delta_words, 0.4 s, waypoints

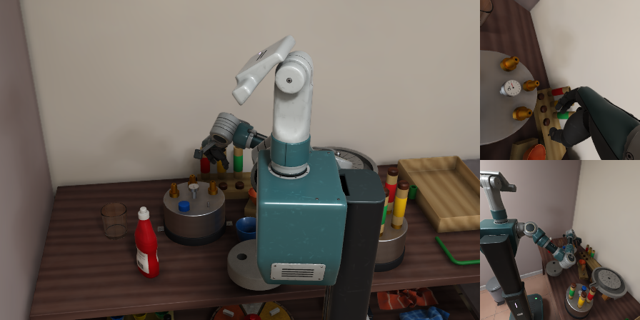R -53 985 1647, 30 92 25, -64 0 77, 36, tips 15 21 125, 23 73 125, 6 72 126, -10 40 66, -21 39 59. Base. Camera 2010, 0 51 86, 100 -1 0

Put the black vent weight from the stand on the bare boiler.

R right 103 down 40 away 83 tipaway 9 cw 20 tipright 18 open 1t500500499m499501499r500500500l500500500 B500500500
